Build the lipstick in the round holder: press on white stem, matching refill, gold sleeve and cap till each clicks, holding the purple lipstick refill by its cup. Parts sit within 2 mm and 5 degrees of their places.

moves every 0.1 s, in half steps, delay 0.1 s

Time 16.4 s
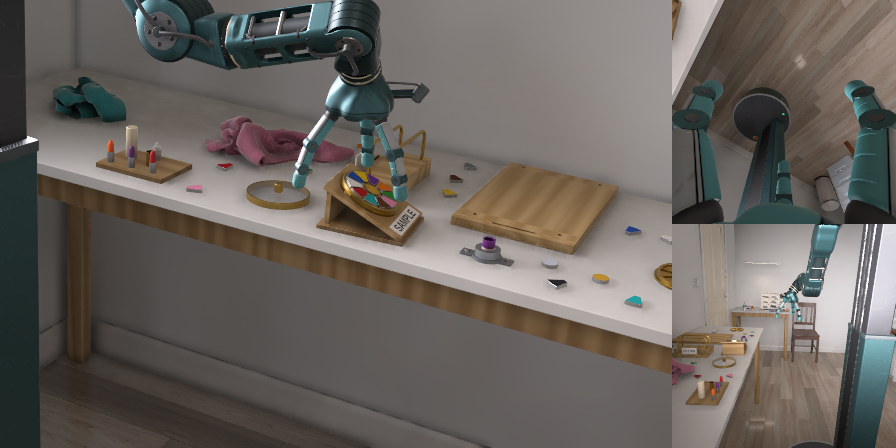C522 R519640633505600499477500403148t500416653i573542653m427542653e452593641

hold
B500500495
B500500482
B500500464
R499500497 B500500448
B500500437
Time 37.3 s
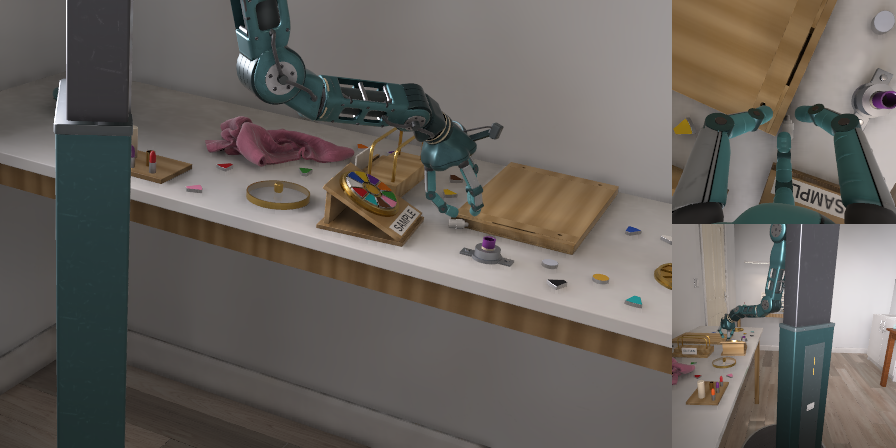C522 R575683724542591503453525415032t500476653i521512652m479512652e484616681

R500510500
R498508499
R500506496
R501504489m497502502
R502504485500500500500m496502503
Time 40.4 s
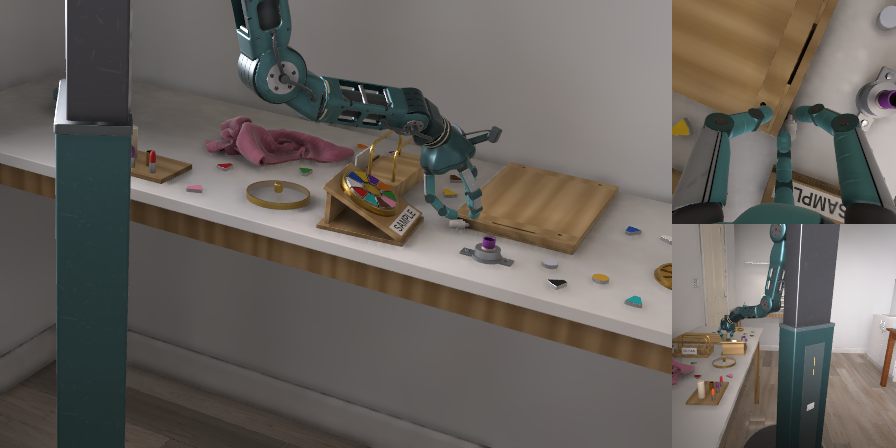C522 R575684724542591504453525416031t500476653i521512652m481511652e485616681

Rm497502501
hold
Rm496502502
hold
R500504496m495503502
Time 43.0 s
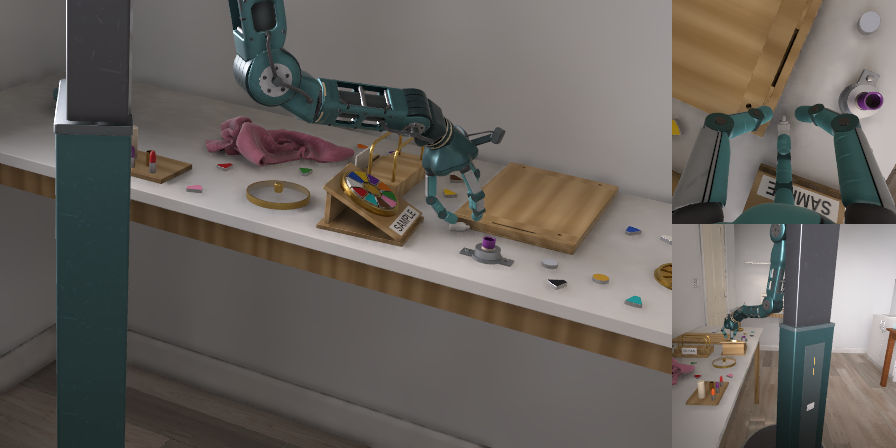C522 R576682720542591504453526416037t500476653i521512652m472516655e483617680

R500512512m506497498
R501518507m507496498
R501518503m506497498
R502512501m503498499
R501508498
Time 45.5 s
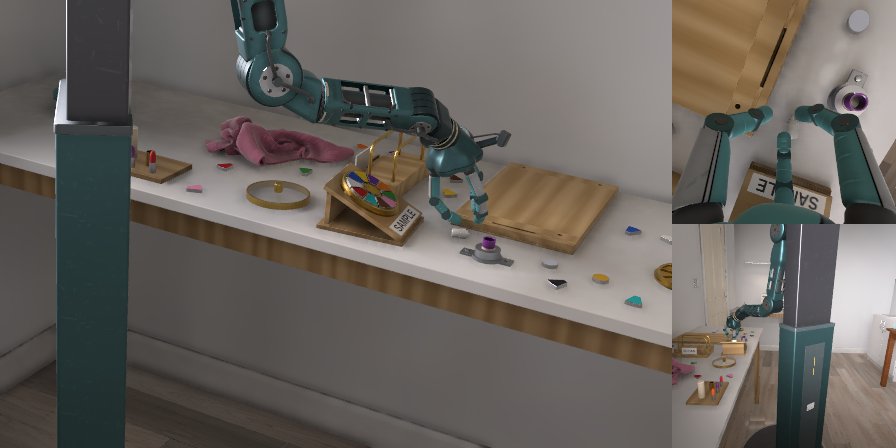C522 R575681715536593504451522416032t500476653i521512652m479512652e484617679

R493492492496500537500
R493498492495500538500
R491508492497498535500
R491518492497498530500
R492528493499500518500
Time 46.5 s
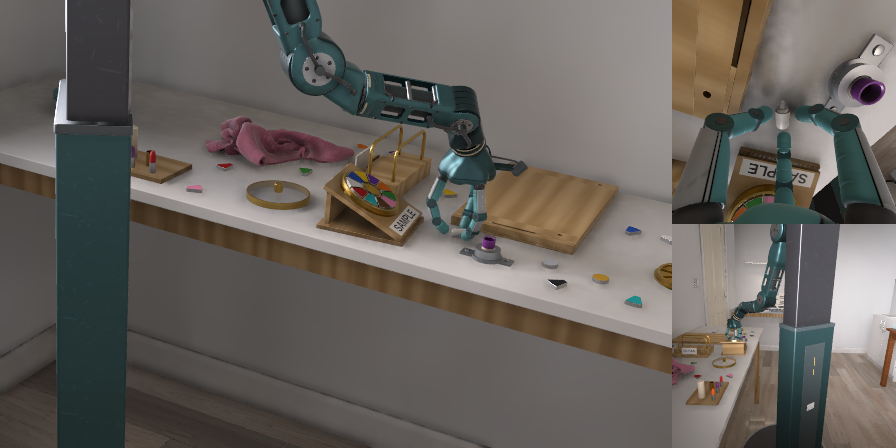C522 R571689712500600500448500415032t500476653i521512652m479512652e501612682

hold
R500502500
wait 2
R499500502499502502500
Rt500503500i498499500m502499500
Rt500505500i496498500m504498500
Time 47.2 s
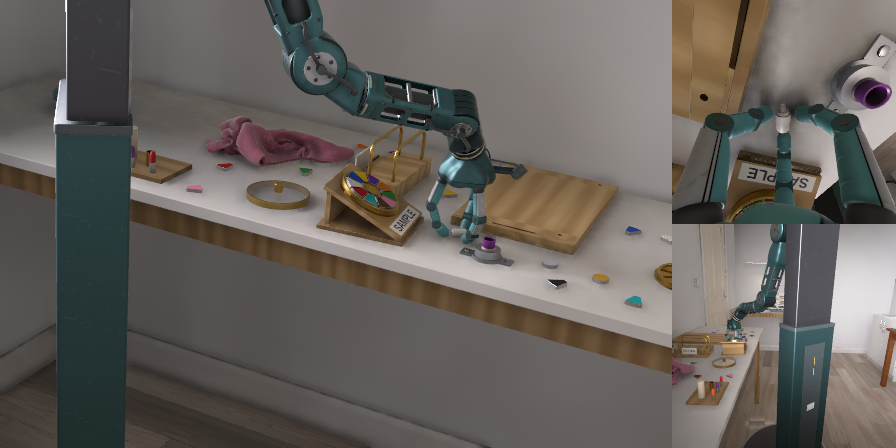C522 R571690712500600500447500415032t500476653i521512652m479512652e501611682

Rt500505500
Rt500505500i496498500m504498500
Rt500505500i496498500m504498500
Rt500505500i496498500m504498500
Rt500500499i500500499m504498500
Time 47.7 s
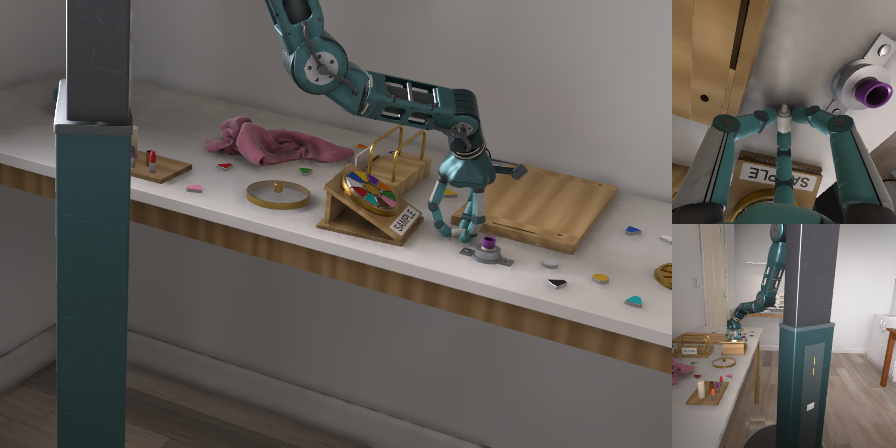C522 R571689712500600500447500415021t500482653i517510653m483510653e501611682

R498502499t500504498i495497497m504498498
Rt500508496i490494495m508495495
Rt500510496i488493494m510494494
hold
R500492500
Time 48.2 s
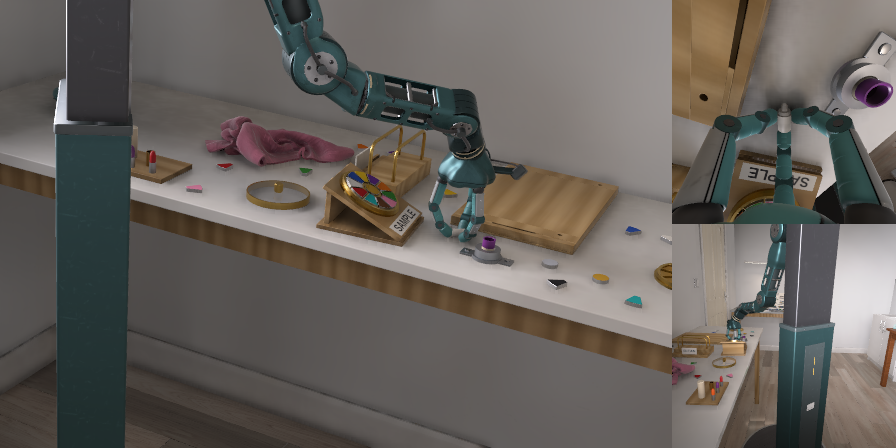C522 R571690712500600500447500415018t500483652i515509652m486508652e501611682

R500482500t500507497i492495496m506497497
R500470500
R500464500i492495496
R500466500i492495496
R500476500
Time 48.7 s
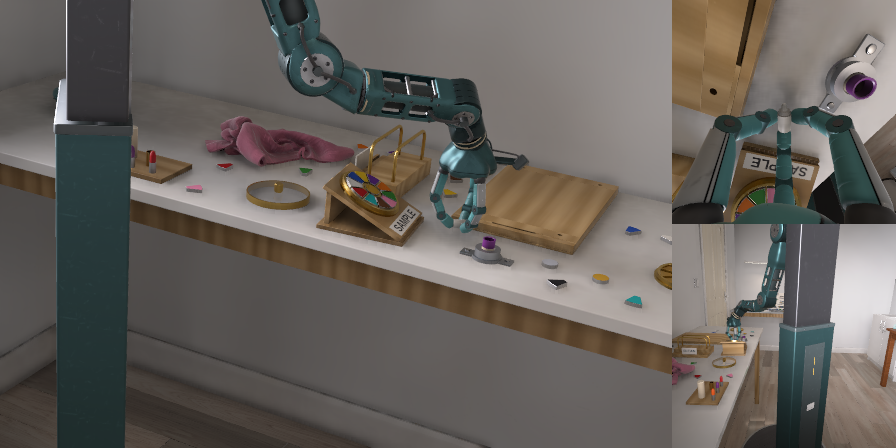C522 R571683712500600500447500415018t500483652i515509652m486508652e499612681

R500488500
hold
hold
R508496498496496495500
R516492493491490491500
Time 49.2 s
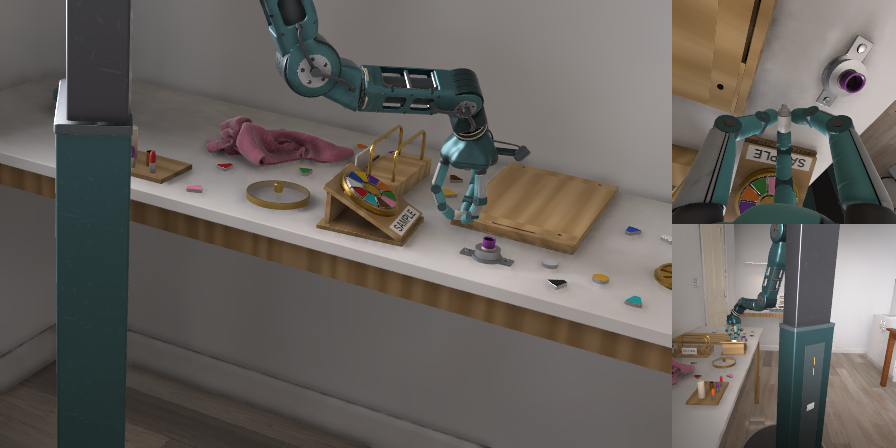C522 R572681712501600499448500415018t500483652i516509652m486508652e499612681

R523490488487482486500
R526488482484478484500
R529486482482476483500
R530486480480474482500
R530486480479472484500i492494496
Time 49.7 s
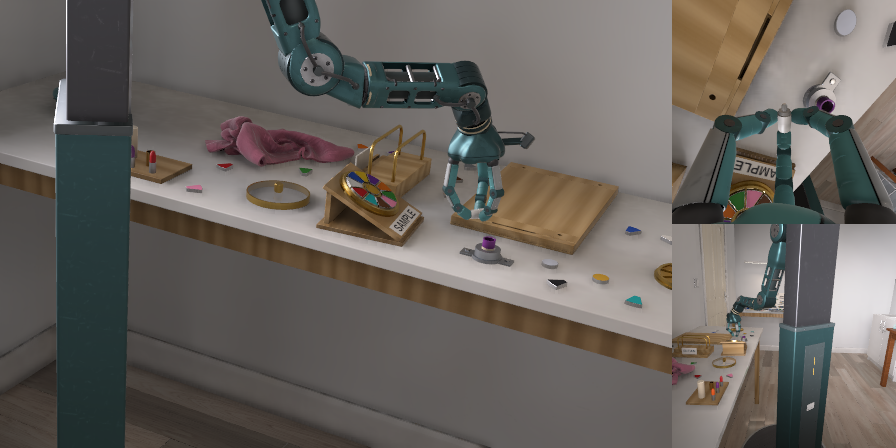C522 R578678708514598488463494407018t500483652i516509652m486508652e500612682

R530484480478472483500i492494496
R528484483478472483500i492494496
R525486484479472484500i492494496
R525486484478470486500i492494496
R524486486477470487500i492494496
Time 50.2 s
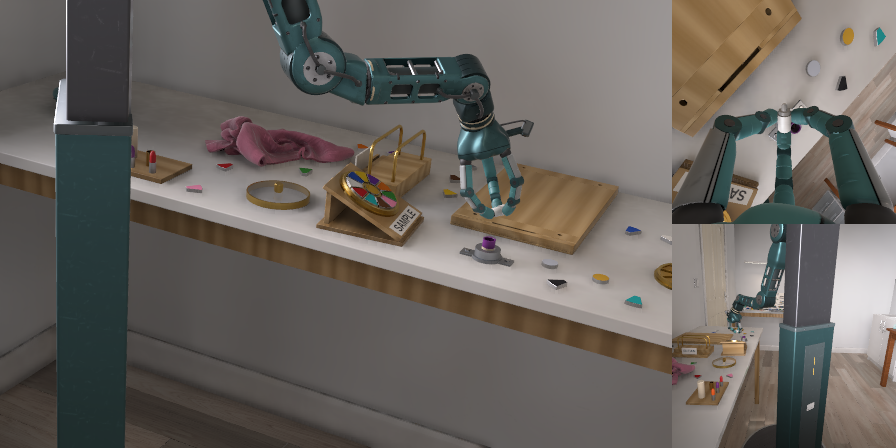C522 R587674702536590474488477403018t500483652i515509652m486508652e501612682

R523486488477470487500i492494496
R522488489477472487500i492494496
R521488491478472490500i492494496
R518488492478470490500i492493496
R517488494478468490500i492493496
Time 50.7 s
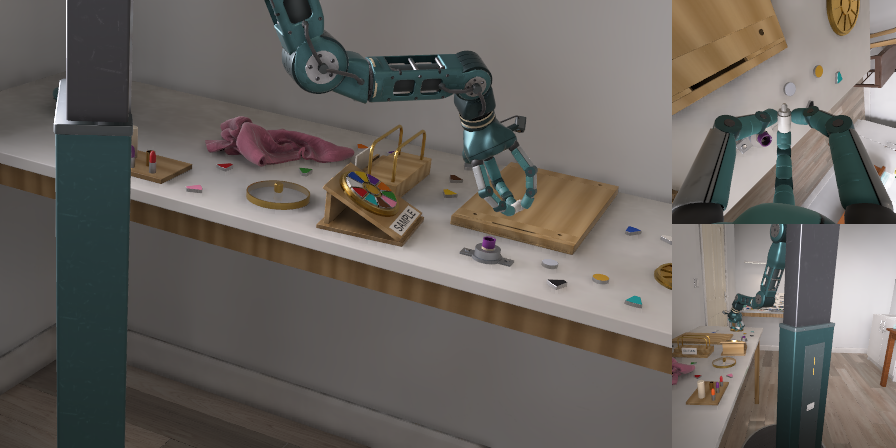C522 R593670699552579469510458410018t500483652i515509652m486508652e501611683

R516490493477468492500i492493496
R516488495477470492500i492493496
R514490499477470492500i492493496
R513492501476470493500i492493496
R512492500478468494500i492493496
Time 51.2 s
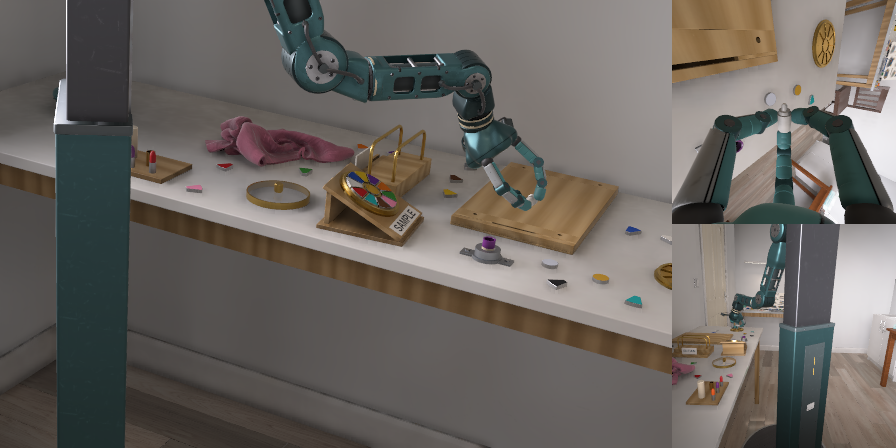C522 R597667698567568470530439427018t500483652i516509652m486508652e501611684

R511492501478468494500i492493496
R511494501477468496500i492493496
R509494505479468497500i492493496
R508494507479468497500i492493496
R505496507479468497500i492493496
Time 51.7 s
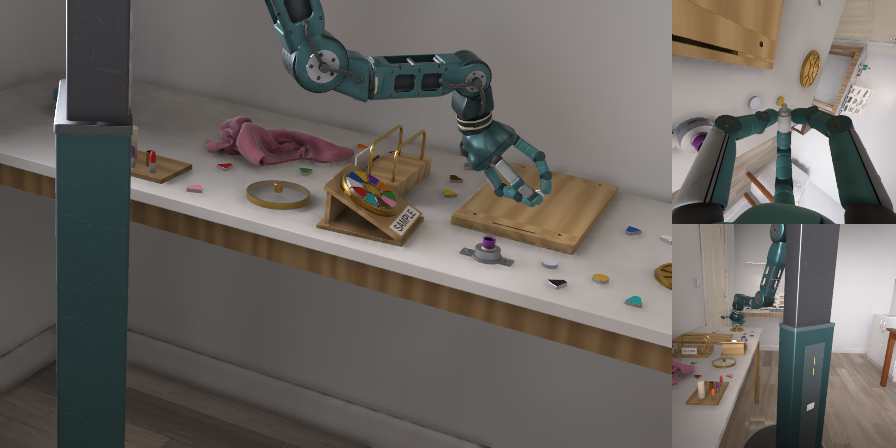C522 R600665699576561478545427449018t500483652i516509652m486508652e501611684

R505496507478468499500i492493496
R504496509478468499500i492493496m505497498
R504496509478468499500i492493496
R501498510479468500500i492493496
R500500509478468502500i492493495
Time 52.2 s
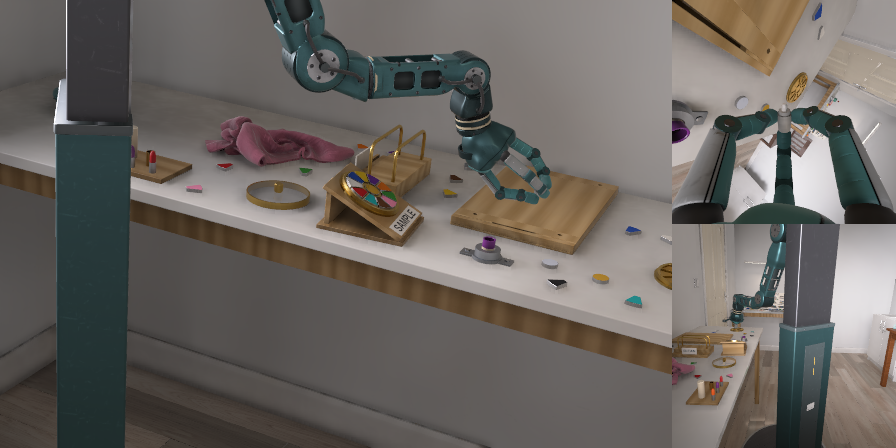C522 R601664702582557491555418483018t500483652i515509652m485509652e501611684

R499500511478468502500i492493495
R499500511478466502500i492492495m506497497
R497502510478466502500t500508496i492492495
R495502509477468503500i492492495
R492504509479468504500i492492495m507496497
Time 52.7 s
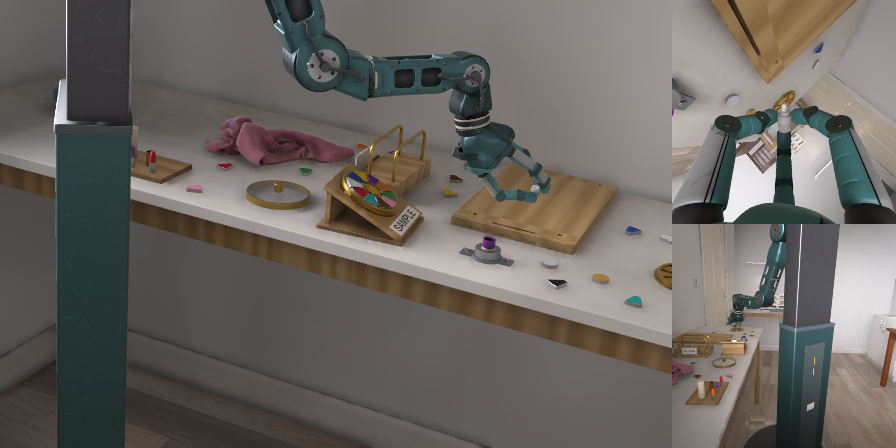C522 R601664705582558503557419513018t500483652i515509652m485508652e501611685

R491504509479468504500i491492495
R490506506478468506500i491492495
R490506506478468506500t501509496i491492494
R489506508480468507500i491492494m507496496
R485508506479468509500i491491495
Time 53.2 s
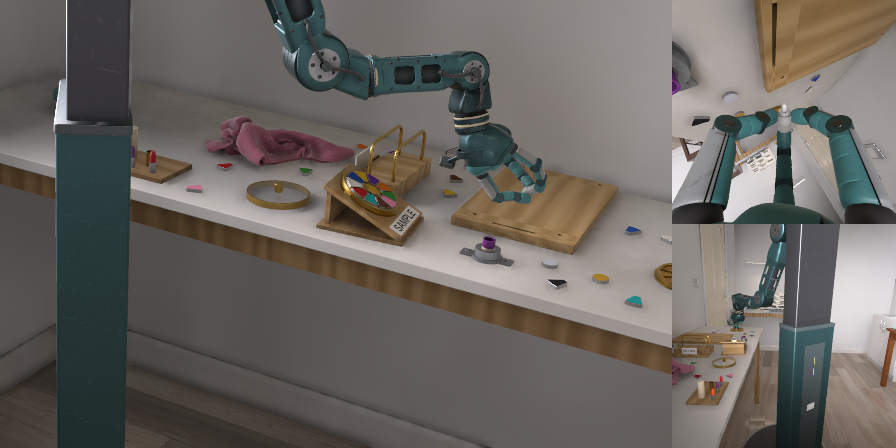C522 R598666707575564516551429547017t500483652i515509652m485508652e501611685

R485508503479468509500i491491495
R483510502479468509500i491491495
R481510501479470509500i491491495m507496497
R479512500478470511500i491491495
R479512497479470513500i491491495
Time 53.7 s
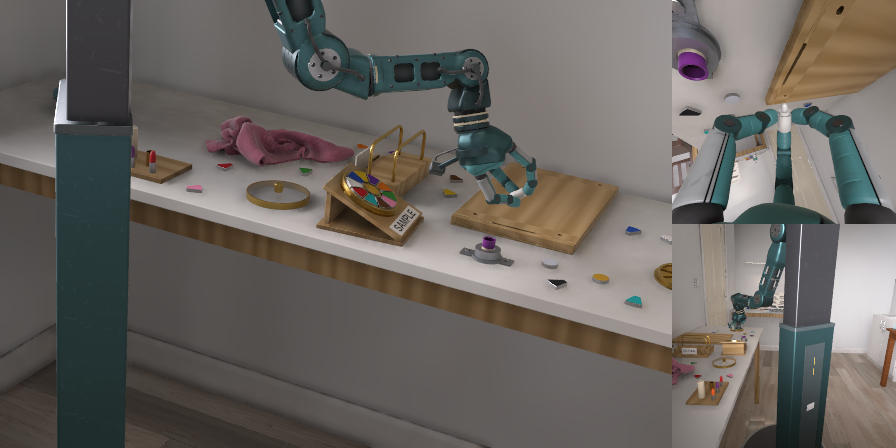C522 R593669708563574523539444573017t500484652i515509652m486508652e501611686

R478512494479470513500i491491495
R476512493481470514500i491491495
R473514492481470514500i491491495
R472514489480472516500i491491495
R469514485480472516500i491491495
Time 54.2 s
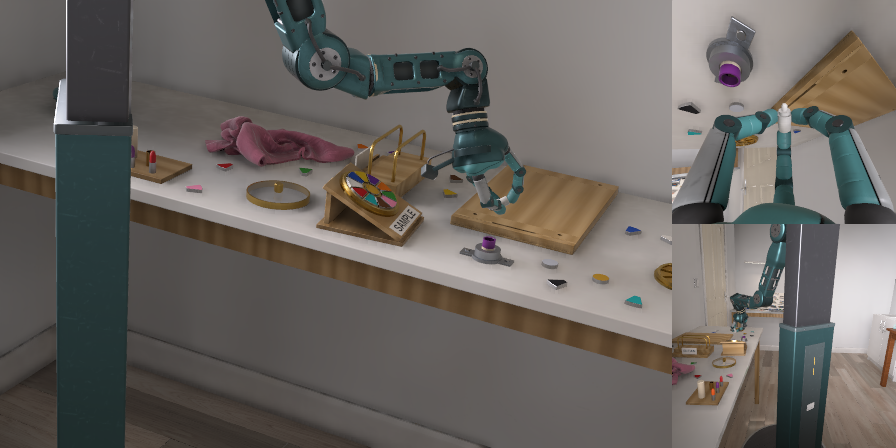C522 R585673706546586523523464590017t500484652i515509652m486508652e501611686

R468514484479472518500t501509496i491491495
R466516483480472519500t501509496i491491495
R465516480479474521500t501509496i491491495
R462516478481474521500t501509496i491491495
R460516478481474521500t501509496i491491495
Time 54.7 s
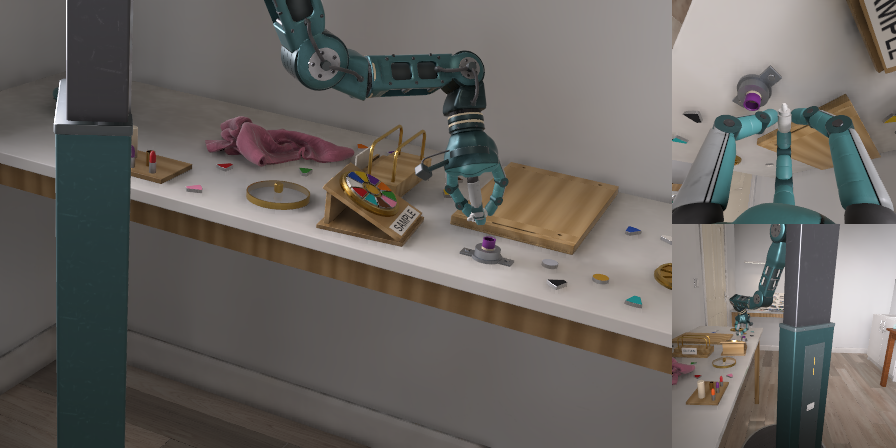C522 R576677701525596515504484599017t500484652i515509652m486508652e501611686

R457516474480476523500t501509496i491491494
R457516474480478523500t501509496i491491494
R459514475483480522500t501509496i491491494
R464514478487484518500t501509496i491491495
R473516483489488515500t501509496i491491495
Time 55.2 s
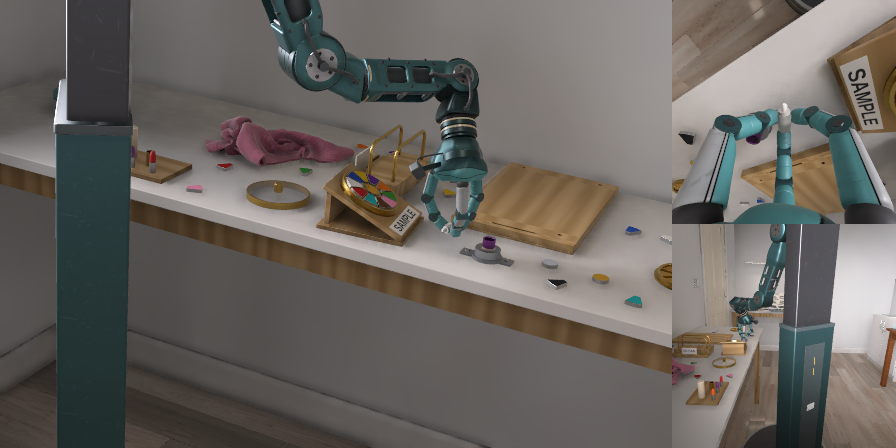C522 R565681694503600503486498599017t500483652i515509652m486508652e500611686

R484524491t501509496i491491495
R497532498498498503500t501509496i490490495
R500532500t501509496i490490495
R502526501t501509496i490490494
R500516500t501509496i490490494
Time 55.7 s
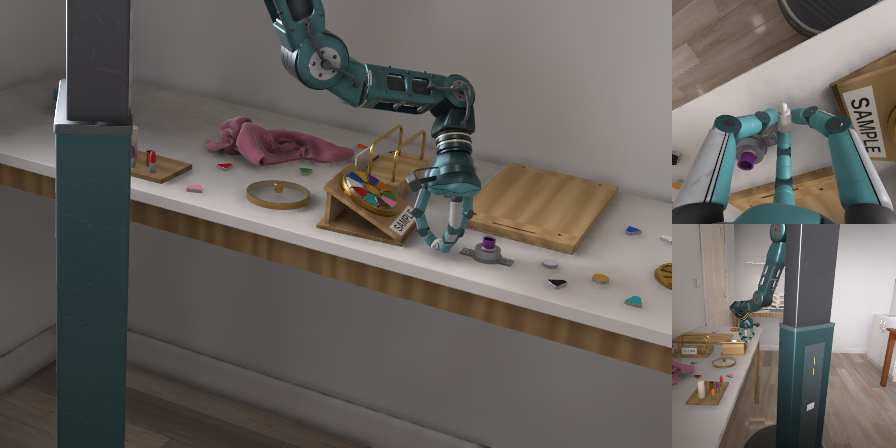C522 R562688693499600500483500599017t500483652i515509652m486508652e501611687

R500510500t501510496i490490494
Ri490490493
Rt501510495i490490493
Rt501510495i489489493m508495496
Rt501510495i489489493
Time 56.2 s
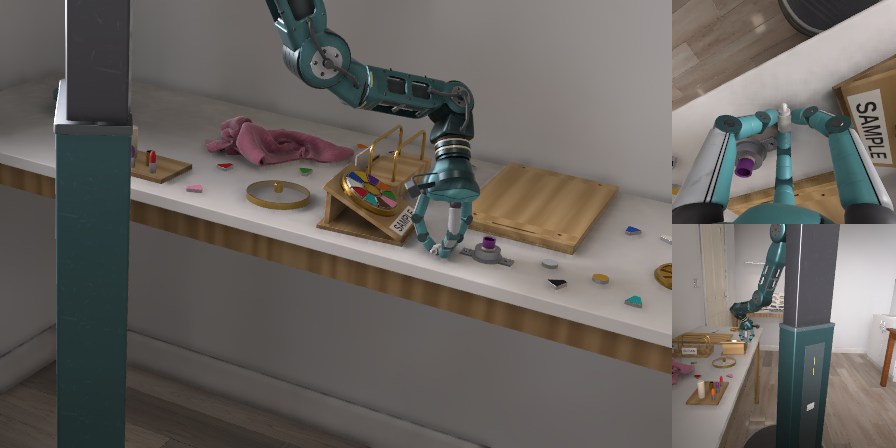C522 R562690693499600500483500599017t500484652i515509652m486508652e502610687

Rt501507497i492492496m506496497
R501500498501498498500t500503499i497497499m502499499
R503498499t500499500i501500500m499500500
R501488498t500499500m499501500
R500478500t500498500i501501500m498501500
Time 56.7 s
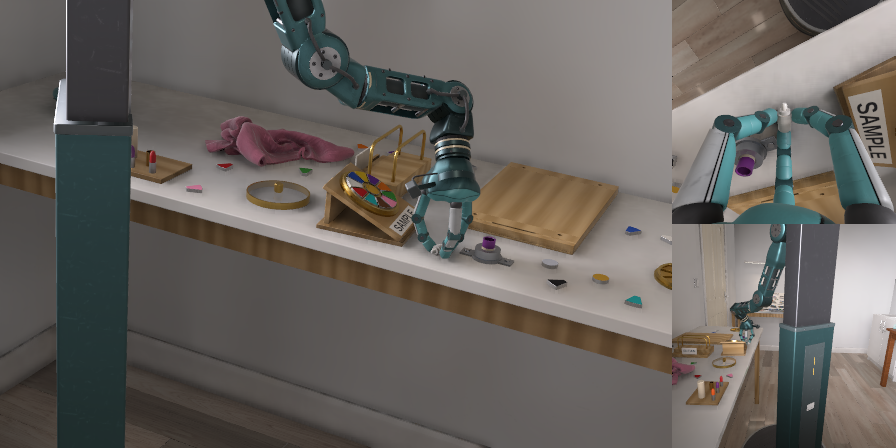C522 R563689693500600501482500598020t500482653i517510653m484509652e501611687

R500466500t500498500i502501500m498501500
R500460500t500495499i504502499m496502500
R502466501503506499500t500495500i504502500
R504480500508512498500
R508490498516518495500i501501500m498501500
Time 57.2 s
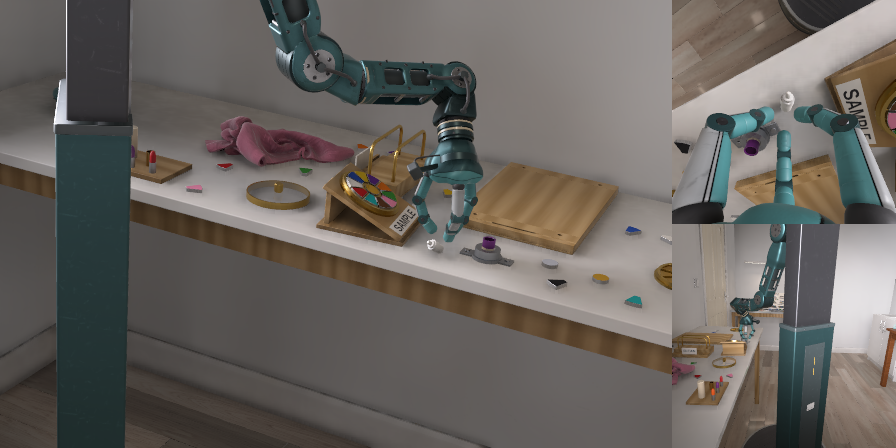C522 R563681693501600503486497599030t500476652i520512652m481511652e499612685

R509496496522526494500m499501501
R509498496525530493500
R507498495524530495500
R506496494524530495500
R504496493524530495500
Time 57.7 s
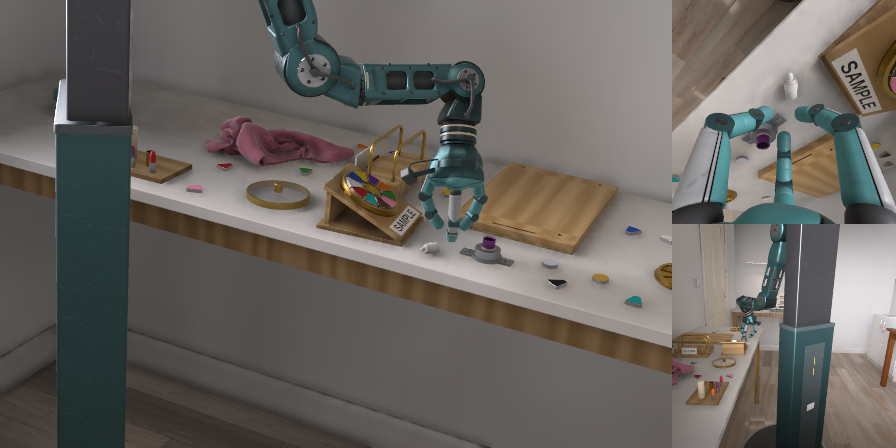C522 R565680692510597522511477597031t500476653i521512652m479512653e498613681

R502496492523530497500
R500498491522532498500
R500498491522532498500
R498498492522532498500
R496496491522532498500
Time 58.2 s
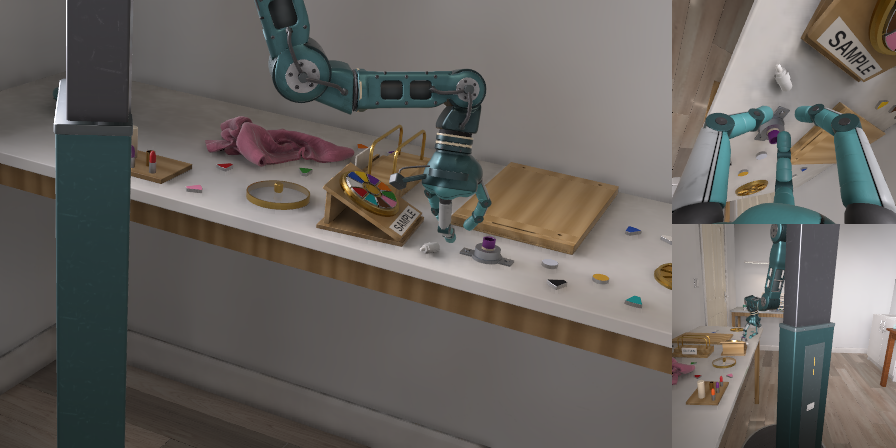C522 R566679691521591537536458583031t500476653i521512652m479512653e495614677

R494496490522530501500
R495496488522530501500
R493498487521532503500
R491498488521532503500
R490498490521532503500
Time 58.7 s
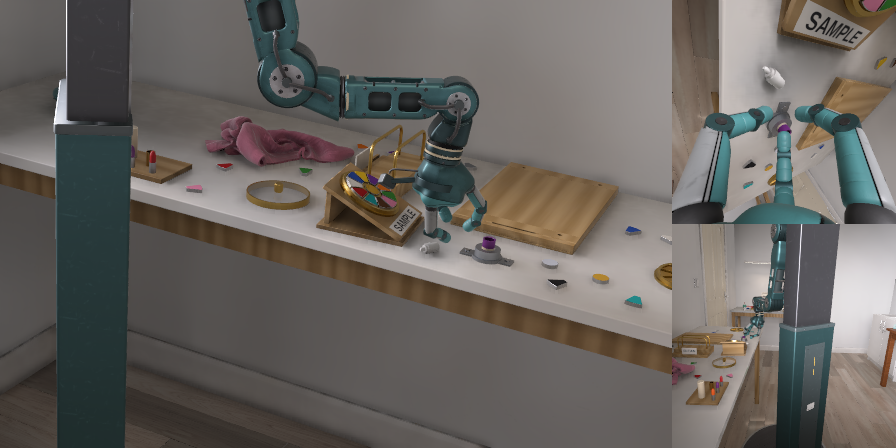C522 R565678688532583546558444559031t500476653i521512652m479512653e490615673

R488498489520532505500
R488496489522530506500
R487496490522530506500
R485498489522530506500
R484498488521530507500
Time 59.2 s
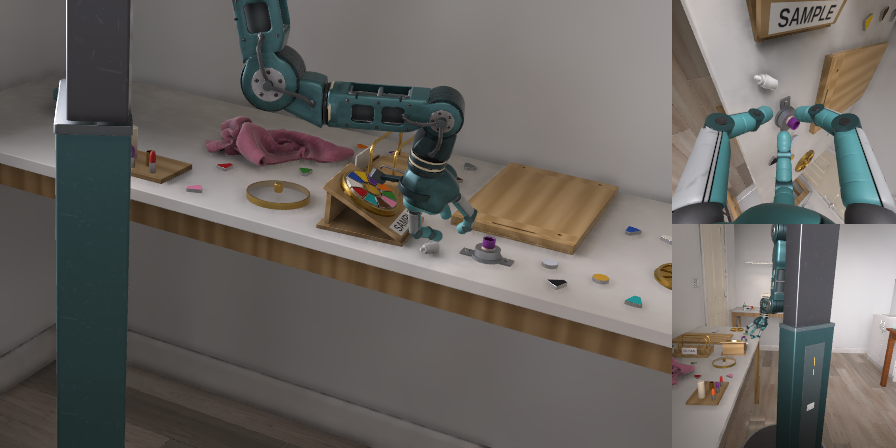C522 R562677686542575551572438532031t500476653i521512652m479512653e486616671

R483498490523530508500
R482496492523530508500
R482496492523530508500
R481498494522530510500
R481498494522530510500
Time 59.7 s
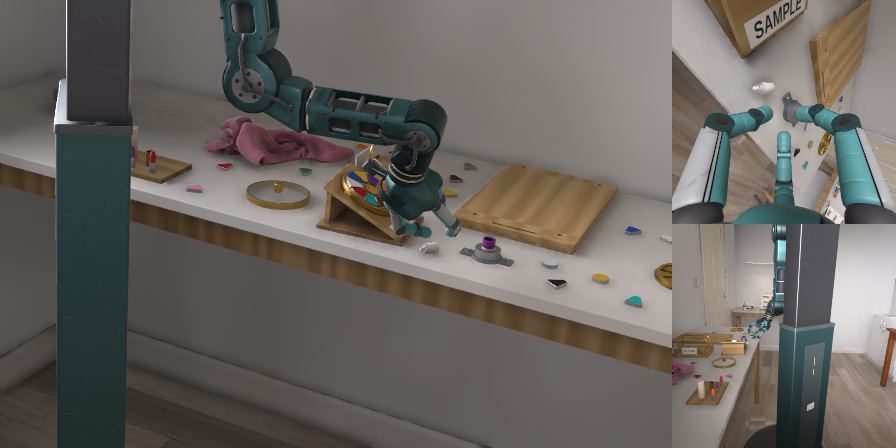C522 R557676683552568552581442495031t500476653i521512652m479512653e479618671

R478498494522528510500
R478496494525528509500
R479496497524528511500
R479498497524528511500
R480498498520522509500
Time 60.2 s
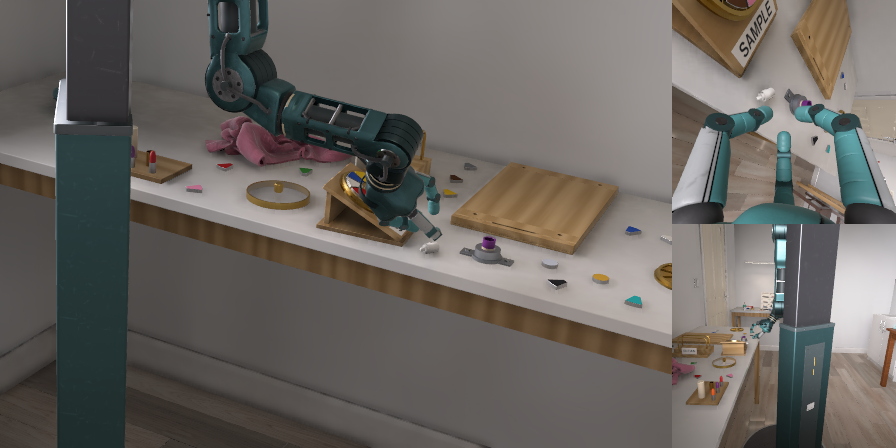C522 R552675682559562552581453465031t500476653i521512652m479512653e474618671

R484498500515516506500
R493500501507508504500
hold
hold
R500500500500500500500
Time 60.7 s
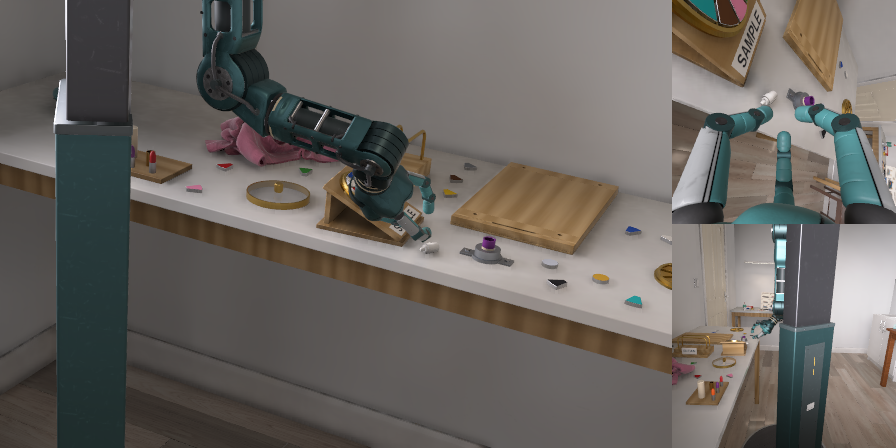C522 R550674682561560551579460453031t500476653i521512652m479512653e471618673

hold
R502508508502502501500
R507518516503502502500
R516528525508504507500
R520536530513506510500
R520536530512506507500
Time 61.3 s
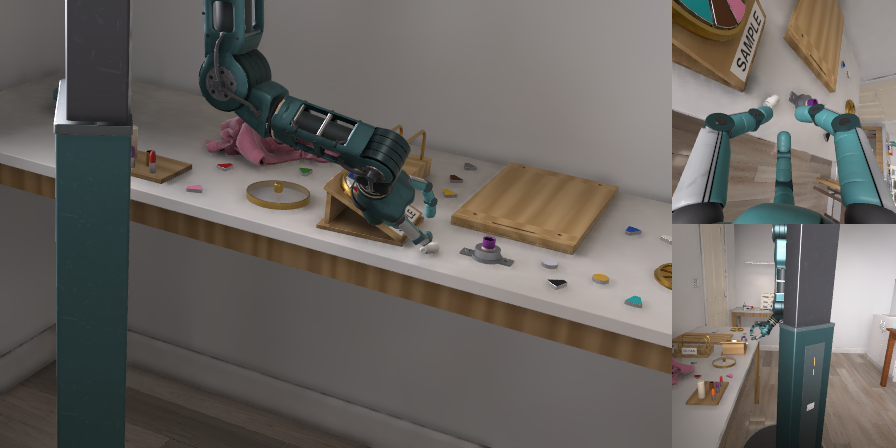C522 R552679686561560552579464450031t500476653i521512652m479512653e474618671

R517530523507504504500
R515522518
R511520513
R510516510
R507512508t500503500i498499501m503498500
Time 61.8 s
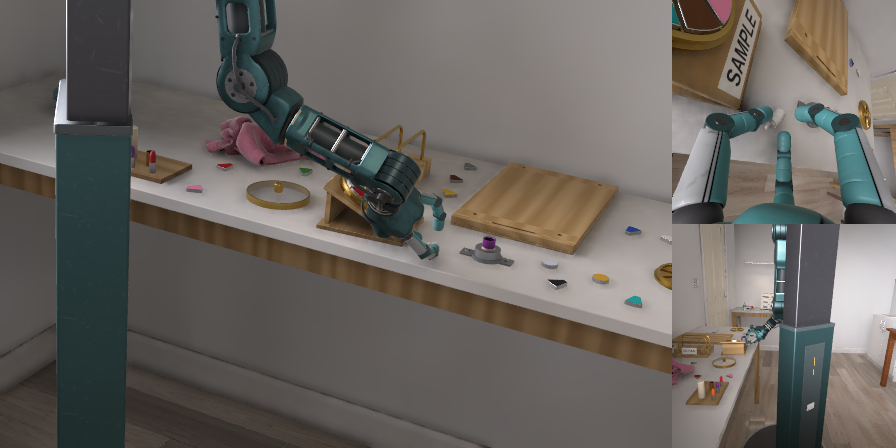C522 R556686691560559554578469446031t500476653i521512652m479512653e479618670

R504510505t500505500i496498501m505497500
R501510503t500505500i496498500
Rt500505500i495497500m504498500
Rt500504499i494497498m505497498
Rt500509496i489494494m511494494
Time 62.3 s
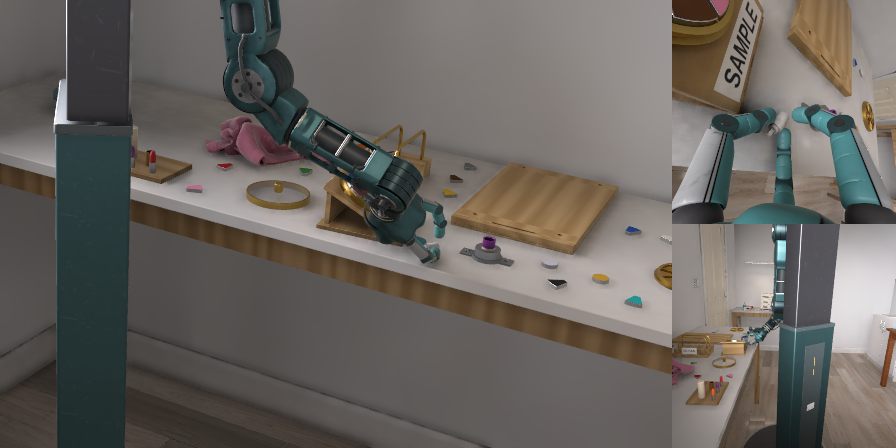C522 R557688692560559554578469446021t500481653i516509653m484509653e480617670

R500500500t500508496
R500492500t500505497i496498498m507496496
R500482500
R500476500m507496497
R500472500t500506498
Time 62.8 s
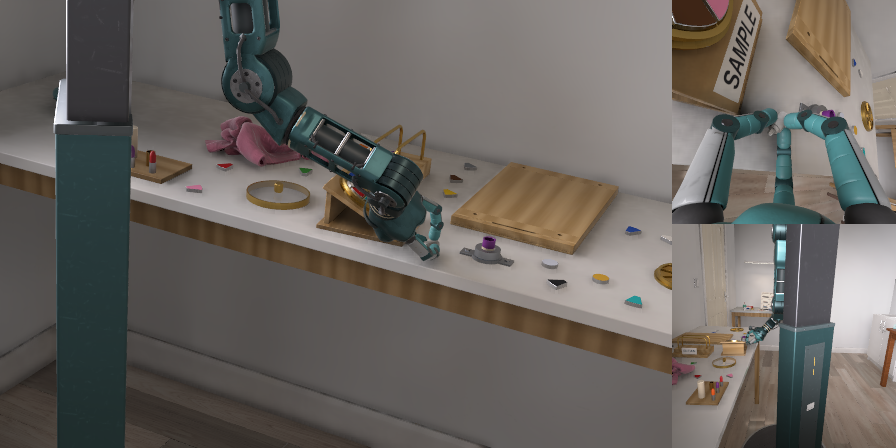C522 R557686692560559554578469446013t500482652i508505649m486508652e479618670

R500474500
R500478500
R500488500
R500496500
hold
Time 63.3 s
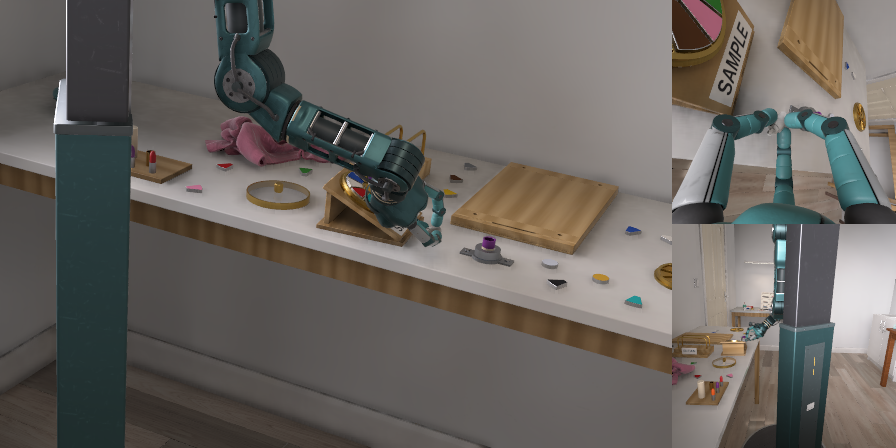C522 R557681692560559554578469446013t500482652i508505649m486508652e477618671

hold
R502500501503506506500
R503500504507512513500
R503500506511518518500
R505498507513524521500
R506498506514526524500
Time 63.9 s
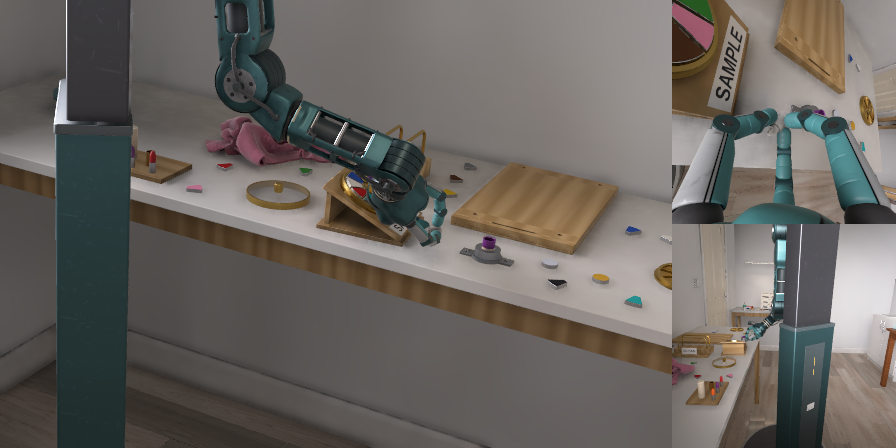C522 R557681693560562551575480437013t500482652i508505649m486508652e477618671

R506498506516526525500
R505500507516526525500
R505500507514526524500
R505500507514524524500
R506498506514524524500
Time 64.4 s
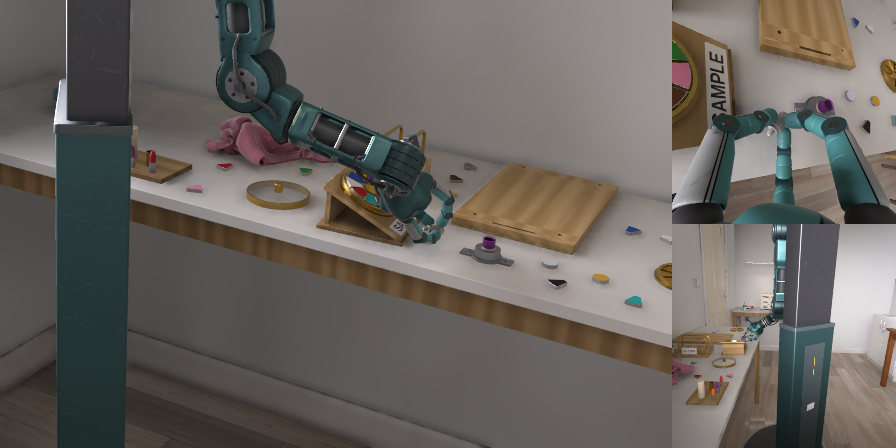C522 R559681694556569546560505420013t500482652i508505649m486508652e478618671

R506498506514526524500
R506498506514526524500
R505500507514526524500
R505500507514526524500
R505500507514526524500
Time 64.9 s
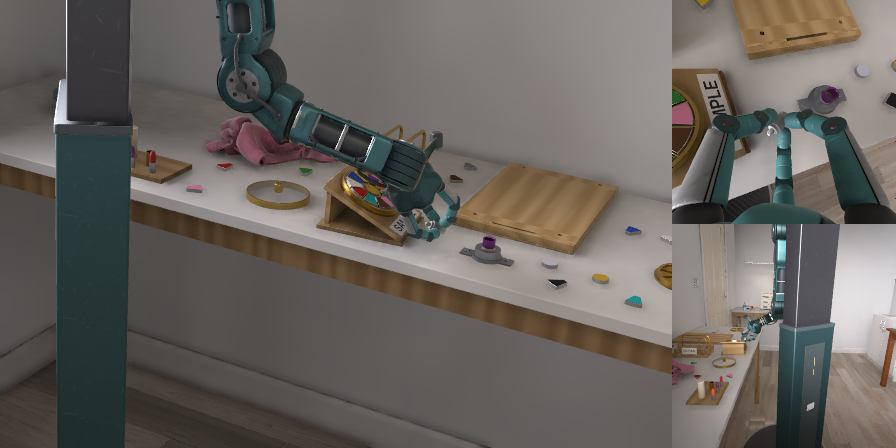C522 R560681696550575543536527411013t500482652i508505649m486508652e478618671

R506498506514524524500
R506498506514524524500
R506500506516526525500
R506500506516526525500
R506500506514526524500
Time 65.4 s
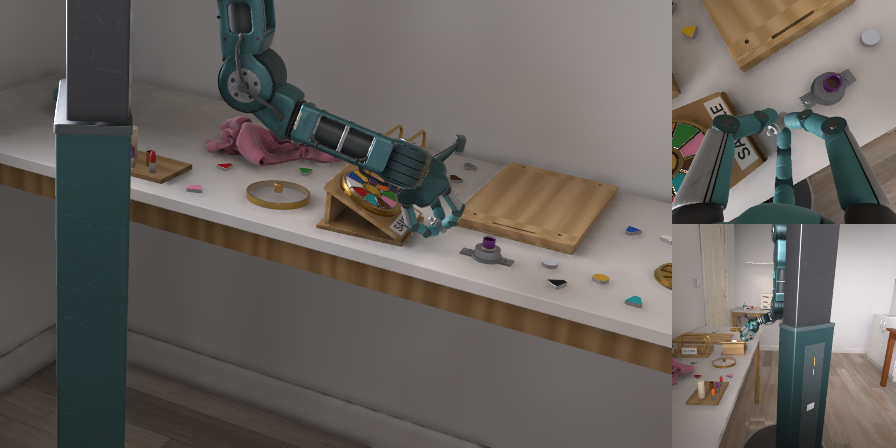C522 R561681698542580542507544410013t500482652i508505649m486508652e478618671

R506500506512526523500
R503500506514526524500
R506498506514526524500
R506500506514526524500
R506500506514526524500
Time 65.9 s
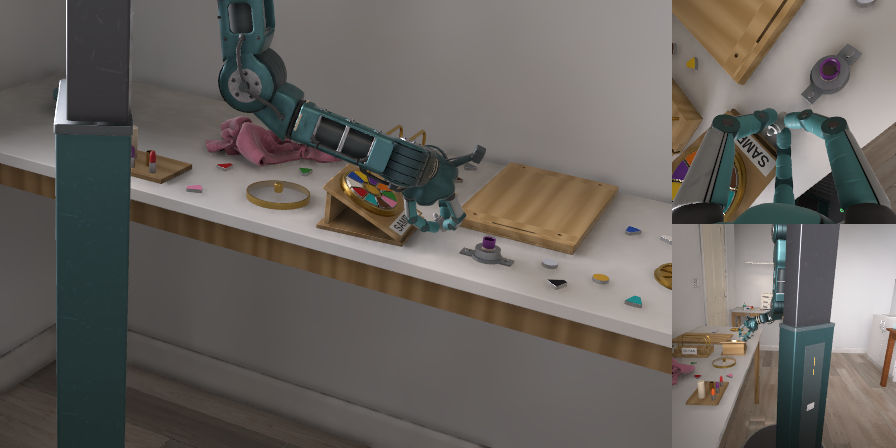C522 R562681699535583543478552418013t500482652i508505649m486508652e478618672

R506500506514524524500
R506498506514524524500
R506500506514526524500
R506500506514526524500
R504500505513526526500
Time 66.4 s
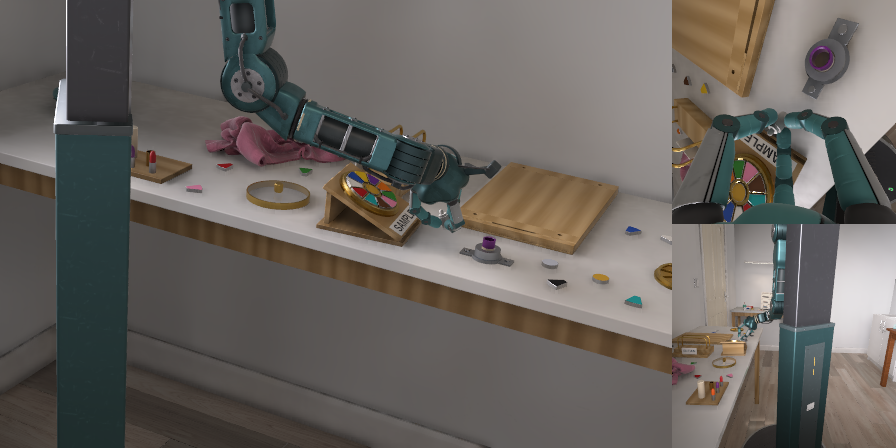C522 R564681701526584548446554435013t500482652i508505649m486508652e479618672

R504500505513526526500
R506500506514526524500
R506500506514526524500
R506500506514526524500
R506500506514526524500
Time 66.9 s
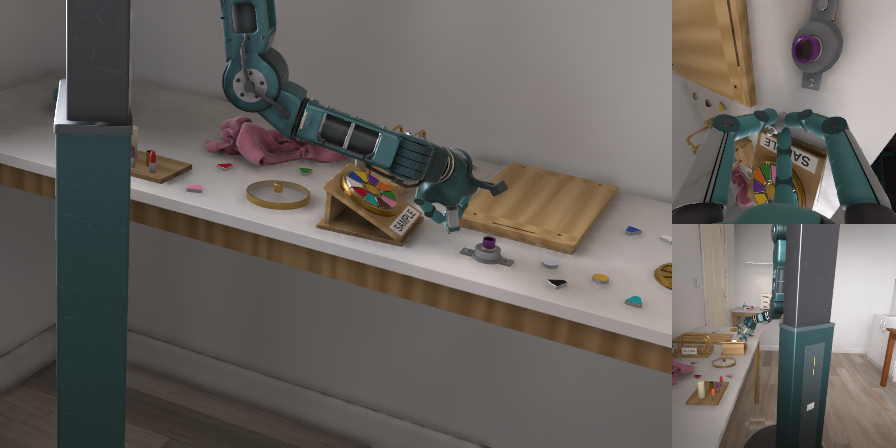C522 R565681702519582553422545457013t500482652i508505649m486508652e479618672

R504502505512524523500
R503508504509518517500
R501516503506512510500
R501520503503506506500
R500520500
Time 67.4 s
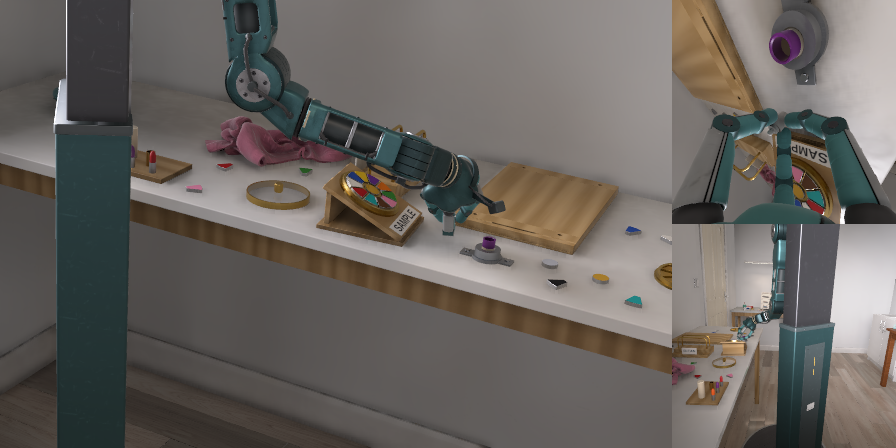C522 R566683704515580558410535475013t500482652i508505649m486508652e481617672

R500518500
R500516500
R500514500
R500510500t500506497m506495497
R500508500
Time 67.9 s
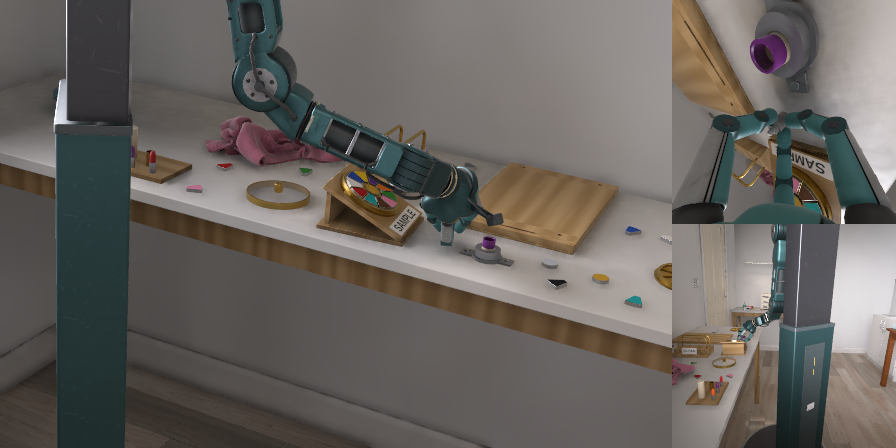C522 R566687704515580558409535475013t500482652i508505649m486508652e483617672

hold
R500502500
Rt500505498m505496498
Rt500502499m502499499
Rt500499500m499500500
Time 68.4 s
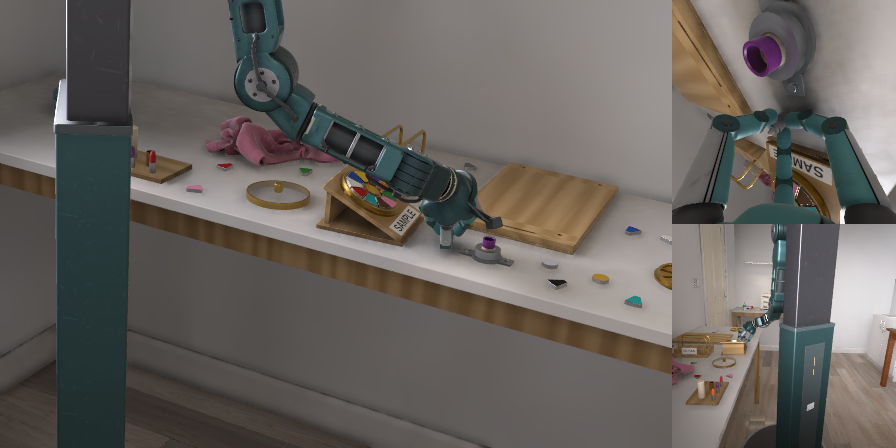C522 R566688704515580558409535475013t500482652i508505649m485508652e483617672

Rt500498500i501501500
Rt500498500i502501500m499501500
Rt500498500i503502501m498501500
Rt500498500i503502501
Ri504502501m498501500
